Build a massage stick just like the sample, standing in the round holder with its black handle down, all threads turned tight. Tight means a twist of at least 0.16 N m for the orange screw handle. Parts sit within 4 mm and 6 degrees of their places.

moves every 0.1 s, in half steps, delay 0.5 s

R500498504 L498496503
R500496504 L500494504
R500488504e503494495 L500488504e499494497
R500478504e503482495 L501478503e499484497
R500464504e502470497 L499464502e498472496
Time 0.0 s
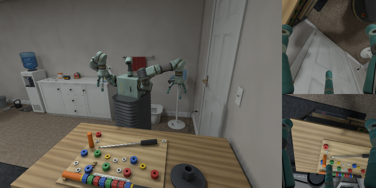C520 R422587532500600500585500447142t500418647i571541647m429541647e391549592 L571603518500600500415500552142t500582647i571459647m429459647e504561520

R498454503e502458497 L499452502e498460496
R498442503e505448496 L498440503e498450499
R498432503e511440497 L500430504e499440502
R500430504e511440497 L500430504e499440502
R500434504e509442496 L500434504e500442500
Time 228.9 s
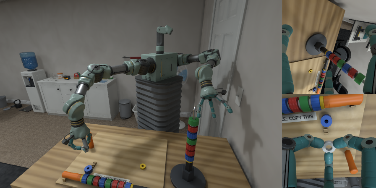C520 R423627397501600500435500576021t500481632i516508632m484509632e428544459 L591593413505578437555445437142t500582647i571459647m429459647e626532504

R628418479501516498500
R629418478501516498500
R629418478500518500500
R629418478500518500500
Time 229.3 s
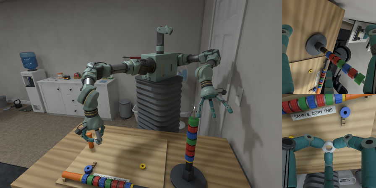C520 R442613395500600500442500581021t500481632i516508632m484509632e428541459 L591593413505578437555445437142t500582647i571459647m429459647e626532504

R629418478500518500500
R629418478501516498500e580510433 Le513492510
R629418478501516498500e587488435 Le511490509
R629416480503516499500t500503498m504497498e590462441
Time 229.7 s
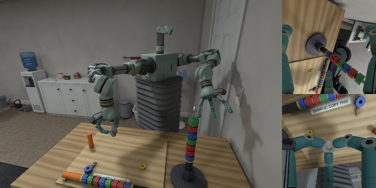C520 R464599392501600500450501587021t500481632i516508632m484509632e435545451 L591593413505578437555445437142t500582647i571459647m429459647e626532504

R629416480502516501500e591444447
R629416480500516500500e593430452
R629418478500516500500e599422458
R629420478500516500500e603416465
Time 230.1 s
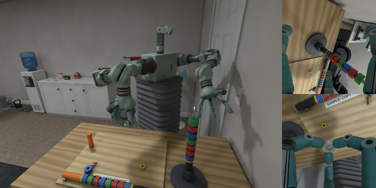C520 R482588389501600499457501590021t500481632i516508632m484509632e444549443 L591593413505578437555445437142t500582647i571459647m429459647e626532504

R631424477500516500500e612414470
R636434477500516500500e616416479
R643446477498516499500e625422485
R640464477498514499500e626434490
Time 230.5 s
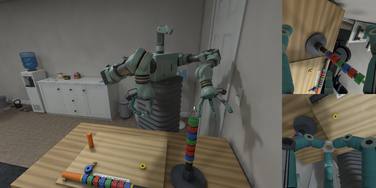C520 R505573386501600500466500594021t500481632i515508632m483508632e463540432 L592593413505578437555445437142t500582647i571459647m429459647e625531504

R633486478498510499500
R613508480500508500500
R591526483
R564530486
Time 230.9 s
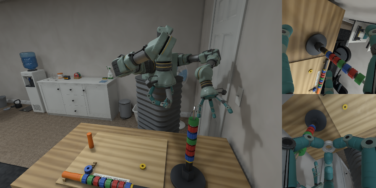C520 R525561383501600500474500597021t500481632i515508632m483508632e481527427 L591593413505578437555445437142t500582647i571459647m429459647e625531504

R537524489
hold
hold
hold
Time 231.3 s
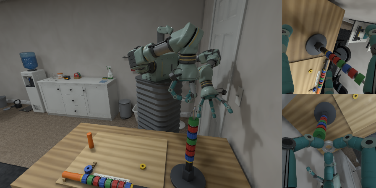C520 R545559381501600500480500598021t500481632i515508632m483508632e500523426 L592593413505578437555445437142t500582647i571459647m429459647e625531504

hold
R503510495
R503518495
R503526495
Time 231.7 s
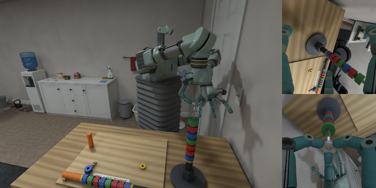C520 R551562380501600500481500598021t500481632i515508632m483508632e504524426 L592593413505578437555445437142t500582647i571459647m429459647e625531504

R501532494
R501538494
R500548496
R500554496
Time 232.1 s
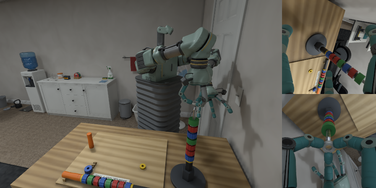C520 R551562380501600500481500598021t500481632i515508632m483508632e504524426 L591593413505578437555445437142t500582647i571459647m429459647e625531504

R501556494t500502499i497498498m503499499
R501554494t500501500i499499500m501500500
R500550493t500499500i501500500m499500500
R499538495t500498500i502501500m498501500
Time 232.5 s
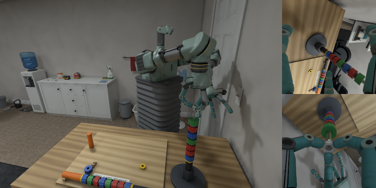C520 R552566380501600500481500598021t500481632i515508632m483508632e503527425 L592593413505578437555445437142t500582647i571459647m429459647e625531504

R500526496t500496499i503502499m497501499
R500514496t500496500i504502500m496502500
Rt500494500i506504500m495504500
hold
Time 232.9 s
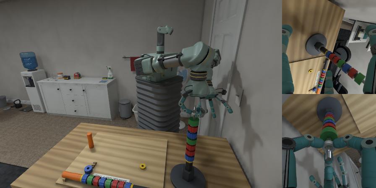C520 R552575380501600500481500598022t500480632i516508632m483509632e501534424 L591593413505578437555445437142t500582647i571459647m429459647e625531504

Ri504503500
Ri502502501
hold
hold
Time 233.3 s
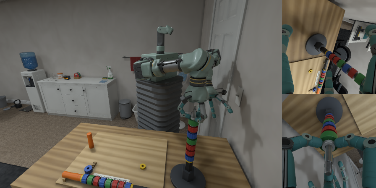C520 R552579380501600500481500598028t500477632i519510632m480510632e500535424 L591593413505578437555445437142t500582647i571459647m429459647e625531504

hold
R503500495
hold
hold
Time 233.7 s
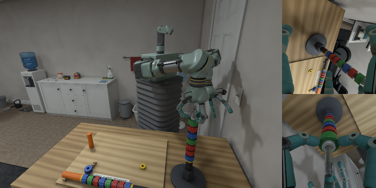C520 R552579380501600500481500598039t500472632i524514633m477513632e500536424 L591593413505578437555445437142t500582647i571459647m429459647e625531504

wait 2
R500476496
R500448496
R501406494
R496384495t500496501i503502500m496503501
R467390501500498500500t500493505i507504504m492505505
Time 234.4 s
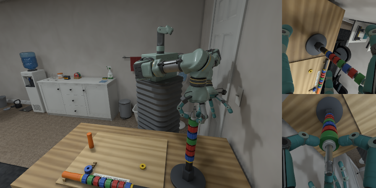C520 R552579380501600500481500598039t500472632i524514633m476513632e500535424 L592593413505578437555445437142t500582647i571459647m429459647e625531504

R430418508499494502500t500494504
R392464511501490503500
R367506510501488503500
R362548503502484501500
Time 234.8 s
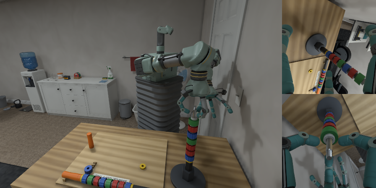C520 R552571380501600500481500598039t500472632i524514633m476513632e502531424 L591593413505578437555445437142t500582647i571459647m429459647e625531504

R370578496502480501500
R388602486502478501500
R404616479502476501500
R414626473500476500500
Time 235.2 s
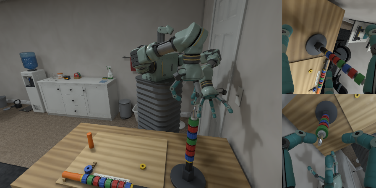C520 R542558381500600499478501597054t500466636i531518637m469518637e497522427 L592593413505578437555445437142t500582647i571459647m429459647e625531504

R416630470500476500500
R416632470500476500500
R414632469500476500500
R412632472500476500500
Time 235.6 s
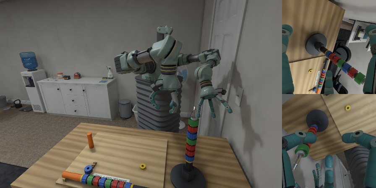C520 R520571381500600500466500594055t500465636i531518637m469518637e474531429 L591593413505578437555445437142t500582647i571459647m429459647e625531504

R410630476500476500500
R406626482500476500500
R400622488500476500500
R394618496500474500500
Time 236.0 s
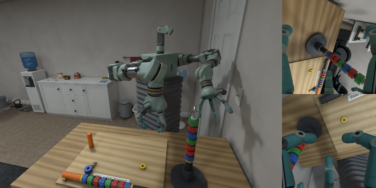C520 R509589378500600500456500590055t500465636i531518637m469518637e467538430 L592593413505578437555445437142t500582647i571459647m429459647e625531504

R387612504500474500500
R381604514500474500500
R376594523500476500500
R374584533500478500500
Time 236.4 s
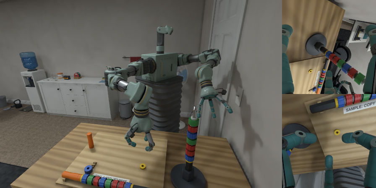C520 R493611375500600500443500582055t500465636i531518637m469518637e459548433 L591593413505578437555445437142t500582647i571459647m429459647e625531504

R369574542500478500500
R367564550500478500500
R366558556500478500500
R366556556500480500500
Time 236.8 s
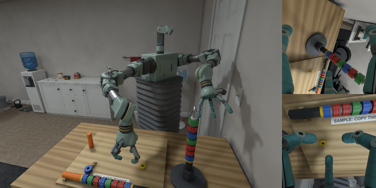C520 R478626376500600500434500575055t500465636i531518637m469518637e453552437 L591593413505578437555445437142t500582647i571459647m429459647e625531504

R366558556500480500500
R364560551500480500500
R366562547500482500500
R382558536500484500500
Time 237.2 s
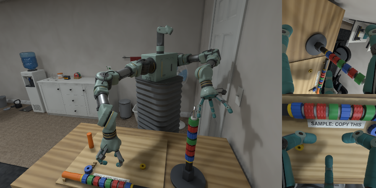C520 R458637383500600500425500566055t500465636i531518637m469518637e444554443 L591593413505578437555445437142t500582647i571459647m429459647e626531504

R404550525500488500500
R437534512
hold
hold
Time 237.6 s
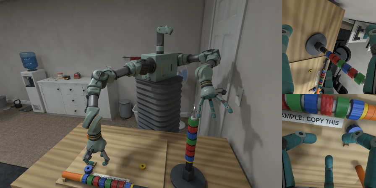C520 R435647394500600500417500556055t500465636i531518637m469518637e436552451 L591593413505578437555445437142t500582647i571459647m429459647e626532504

hold
hold
hold
hold
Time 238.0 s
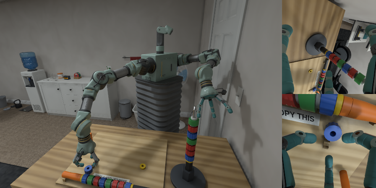C520 R423652397500600499415500552055t500465636i531518637m469518637e436554451 L591593413505578437555445437142t500582647i571459647m429459647e626532504

R498506496
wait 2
R496506495
hold
R496504495
hold
R498506496
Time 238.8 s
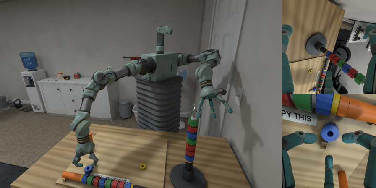C520 R422653398500600499415500552055t500465636i531518637m469518637e436554451 L591593413505578437555445437142t500582647i571459647m429459647e626532504

R494520494502498501500
R491536495
R491546495
R494548494
R496542495
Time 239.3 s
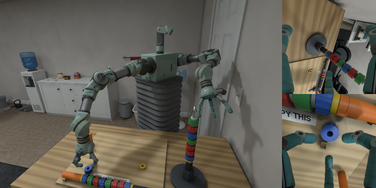C520 R422653398500600499415500552055t500465636i531518637m469518637e436554451 L591593413505578437555445437142t500582647i571459647m429459647e626532504

R496536495
R496528495
R496520495
R497514494
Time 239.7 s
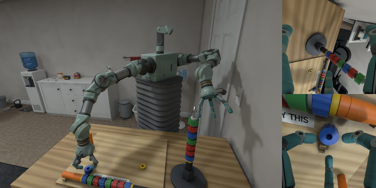C520 R422658398500600500414500551055t500465636i531518637m469518637e439558448 L591593413505578437555445437142t500582647i571459647m429459647e626532504

hold
hold
Rt500501499i496498496m504498496
Rt500505497
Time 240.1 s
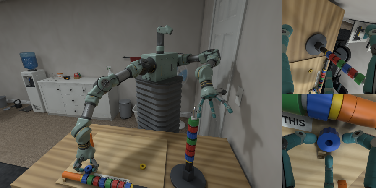C520 R422662398500600500414500551055t500465636i531518637m469518637e441561447 L591593413505578437555445437142t500582647i571459647m429459647e626532504

Rt500505497i496498497m504498497
Rt500503498i497498499m504498499
Rm503498499
Rt500498502i497498498m501499499
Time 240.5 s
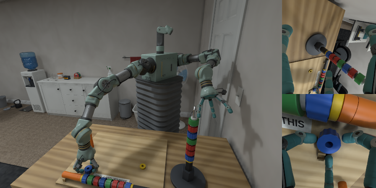C520 R422663398499600500414500551055t500465636i531518637m469518637e441562447 L591593413505578437555445437142t500582647i571459647m429459647e626532504

Rt500501501i495497497m503498498
Rt500504499i492495496m506497497
R496504495t500506498i494496497
R489504498t500507496i491493497m508496497
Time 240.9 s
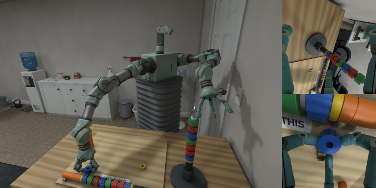C520 R422663398499600500414500551044t500470633i526515633m475515633e441562447 L591593413505578437555445437142t500582647i571459647m429459647e626532504

R481504501t500507495i494494498m503498499
R475504504t500505496i496494499m500500501
R473504507t500504497i498494499m497501502
R473506510
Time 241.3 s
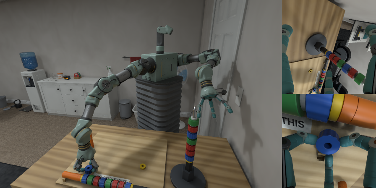C520 R422663398499600500414500551039t500469635i523515632m479512630e441562447 L591593413505578437555445437142t500582647i571459647m429459647e626532504

R476504509t500503499i498496499
R483504506t500501500i499499500m501500500
R487504502t500500501i500501500m501500499
Rt500499502i502502500m499501499
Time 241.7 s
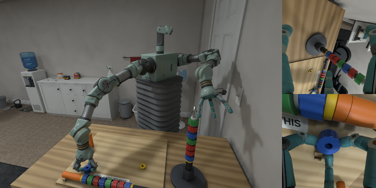C520 R420663398500600500414500551036t500469633i522516633m482511630e441563447 L592593413505578437555445437142t500582647i571459647m429459647e626532504

Rt500496505i503502500m497502500
Rt500494506i504502500m496502500
Rt500495505i506502504m491505506
Rt500499499m491505506
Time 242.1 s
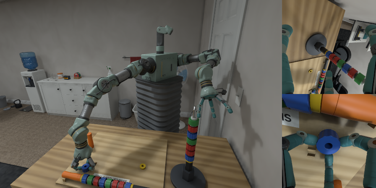C520 R416663401499600500414500551038t500469634i523516633m481511631e440562448 L591593413505578437555445437142t500582647i571459647m429459647e626532504

Rt500502497i504500503m493504505
Rt500501497
hold
R497504489500510500500
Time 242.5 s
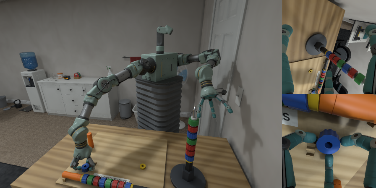C520 R416663401499600500414500551047t500463639i526518634m478513631e440562448 L591593413505578437555445437142t500582647i571459647m429459647e626532504

R497502485500518500500
R498502480500526500500t500500501
R496502479501526498500
R496502484500520500500
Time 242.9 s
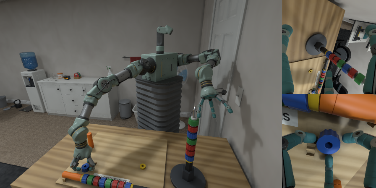C520 R416663401499600500414500551055t500464637i531518637m470518637e440562448 L591593413505578437555445437142t500582647i571459647m429459647e626532504

hold
R496504491
hold
hold
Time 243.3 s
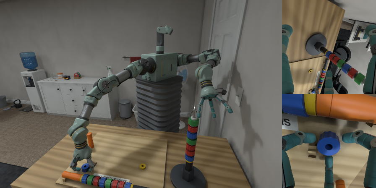C520 R416663399500600500419500559055t500464637i531518637m470518637e441563448 L591593413505578437555445437142t500582647i571459647m429459647e626532504

hold
R496508495t500505495i496497495m504498496
hold
R497508494t500504496i496498496
R497506494i496498499m503498499
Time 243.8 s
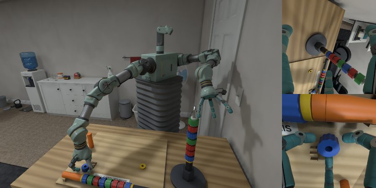C520 R416662398500600500423500564056t500464638i531518637m470518637e442564447 L591593413505578437555445437142t500582647i571459647m429459647e626532504

Ri496498500m505497500
Rt500502500i496498500
Ri496497500m505497500
Rt500503500i496497500m505497499
Rt500506500i501500500m501500499
